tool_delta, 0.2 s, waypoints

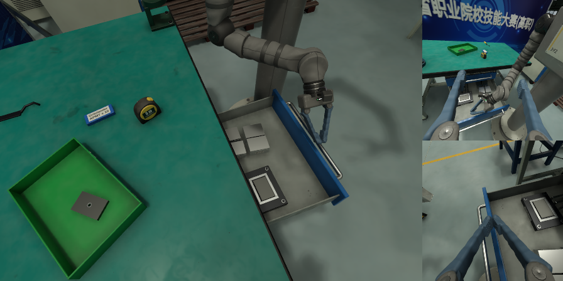R 312 683 397, 17 71 -69, -97 0 -23, 0. L 420 255 464, -95 30 9, 10 0 100, 124. Camera 1351, -7 85 51, 100 8 0

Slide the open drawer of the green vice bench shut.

R469444496498501502500 L500500500
